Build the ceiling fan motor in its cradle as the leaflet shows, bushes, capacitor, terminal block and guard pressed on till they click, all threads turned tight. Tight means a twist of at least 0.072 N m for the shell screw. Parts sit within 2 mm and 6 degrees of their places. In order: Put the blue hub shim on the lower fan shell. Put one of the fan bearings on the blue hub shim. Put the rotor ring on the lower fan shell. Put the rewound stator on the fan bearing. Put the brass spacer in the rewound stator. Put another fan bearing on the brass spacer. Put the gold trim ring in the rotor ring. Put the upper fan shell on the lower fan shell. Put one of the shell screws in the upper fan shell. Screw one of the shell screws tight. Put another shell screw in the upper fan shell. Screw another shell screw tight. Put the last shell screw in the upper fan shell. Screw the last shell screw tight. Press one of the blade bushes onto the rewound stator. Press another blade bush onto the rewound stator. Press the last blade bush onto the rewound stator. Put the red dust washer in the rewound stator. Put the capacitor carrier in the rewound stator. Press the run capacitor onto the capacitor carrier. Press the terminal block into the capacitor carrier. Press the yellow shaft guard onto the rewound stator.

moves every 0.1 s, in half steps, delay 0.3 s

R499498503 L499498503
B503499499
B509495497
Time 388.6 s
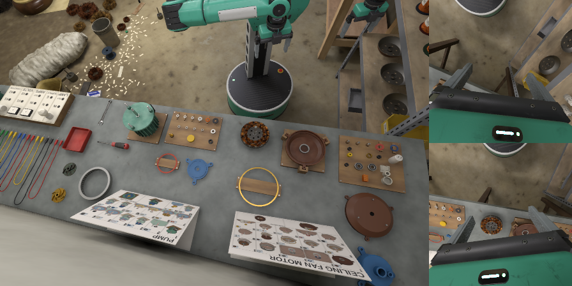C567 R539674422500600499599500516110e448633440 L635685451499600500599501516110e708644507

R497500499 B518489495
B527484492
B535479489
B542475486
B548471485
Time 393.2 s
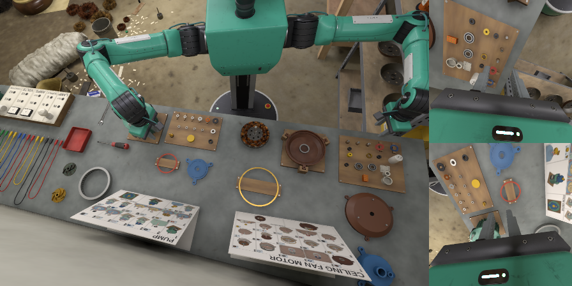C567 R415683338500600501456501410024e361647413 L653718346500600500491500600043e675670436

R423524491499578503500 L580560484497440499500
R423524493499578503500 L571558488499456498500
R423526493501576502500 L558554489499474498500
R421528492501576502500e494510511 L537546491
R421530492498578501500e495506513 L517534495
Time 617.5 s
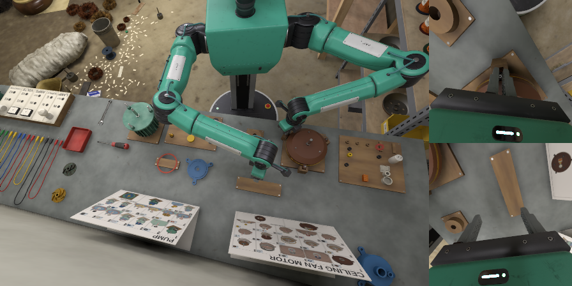C567 R523721309500600499463499407080e440654352 L562741360499600500595501530008e649662381

L493498499500398500500e496504495
L495498498500400500500
L496498500500438500500
L496498502500478500500
hold
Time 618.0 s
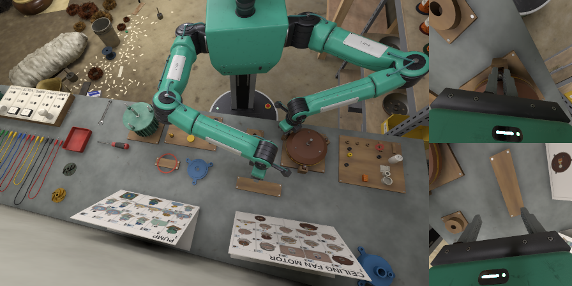C567 R523721309500600499463499407080e440654352 L561741360500600500574500568012e648663380

L499498503
L499498503500500500500
hold
L498498501500476500500
L497500497500432500500e496498495
L496500495500402500500
L496498495499394498500
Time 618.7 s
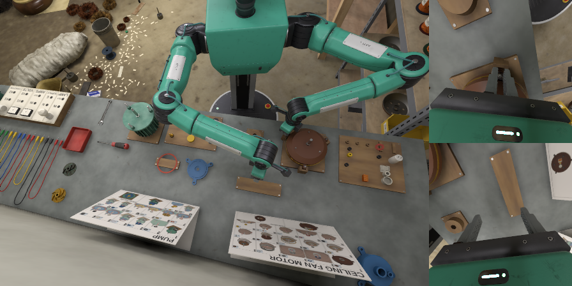C567 R523721309500600499463499407080e440654352 L561741360500600500561500579012e648663380

L497498499499440498495
L500498504500528500500
L500498506500588500500e503492501
L501498508500606500500
L503498507500608500497
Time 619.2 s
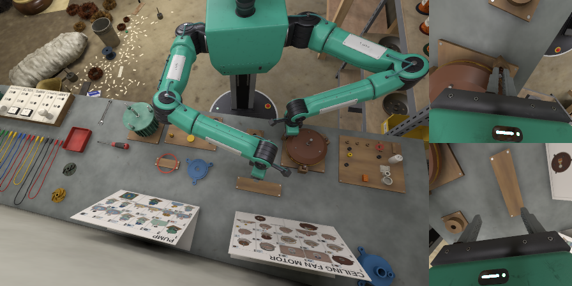C567 R523721309500600499463499407080e440654352 L561742359500600500515500599008e648664379

L503498507500608500500e502498504
L504498505500608500500e502492504
L506498504500608500500
L503498503500560500504
L496498502499472498500
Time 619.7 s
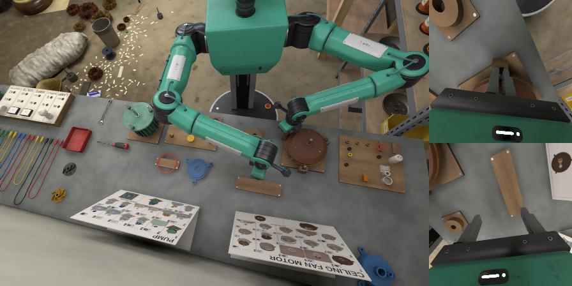C567 R523721309500600499463499407080e441654352 L562742360500600500587500549008e648663380

L494498500499412498500e492500490
L491498499500394500500
L492498497500392500500
L494500496500392500500e495504493
L496498495500392500500
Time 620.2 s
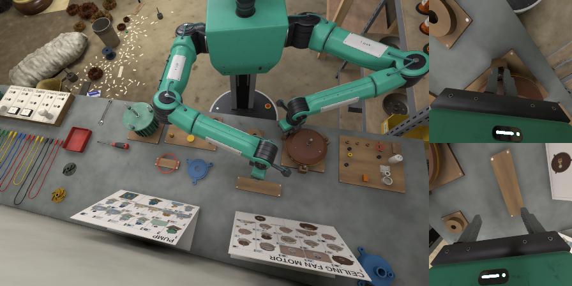C567 R523721309500600499463499407080e440654352 L561741360500600500579500562012e648662380

L497498497500390500500
L497498499500440500495
L499498503500528500500e497496499
L500498506498588501500
L501498508498608501500
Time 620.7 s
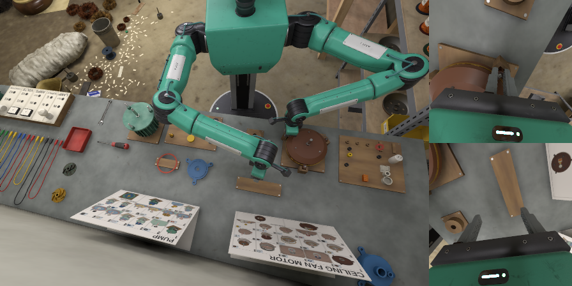C567 R523721309500600499463499407080e440653352 L561742359500600500502500600009e648664379

L503498507499610498497e500492500
L503498507499608498500e497488499
L504498505500608500500e502490504
L504498505500608500500
L502498504500560500504
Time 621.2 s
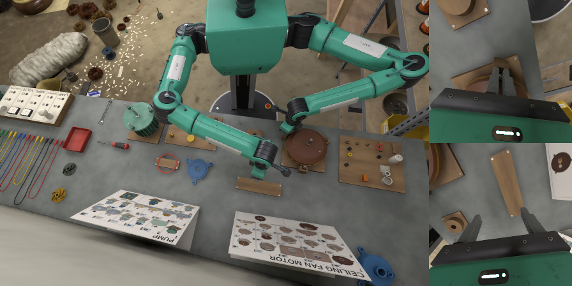C567 R523721309500600499463499407080e440654352 L562742360500600499582500557008e648662380

L496498502500472500500
L494498500501412497500
L493498499501394497500e494500490
L492498497500392500500
L494498496498392501500
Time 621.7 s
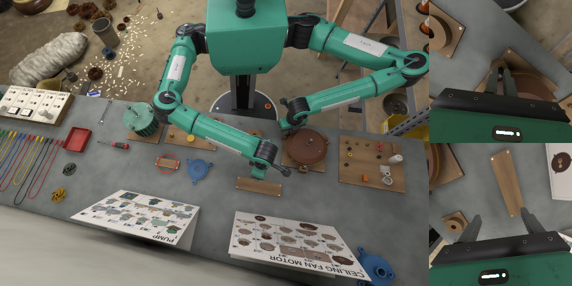C567 R523721309500600499463499407080e440654352 L562741360500600500590500544012e649663380

L497500497500392500500e497508497
L498498494500392500500
L497498499500440500495
L498498505500526500500
L500498506498588501500e498492501
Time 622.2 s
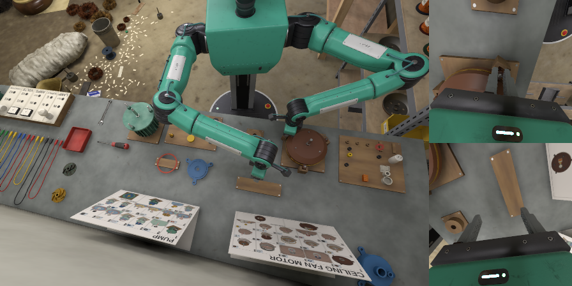C567 R523721309500600499463499407080e440654352 L561742359500600500509500600012e648664379

L501498508500608500500
L503498507499610498497
L503498507500610500504e501496502
L504498505500608500500e501490502
L504498505500608500500
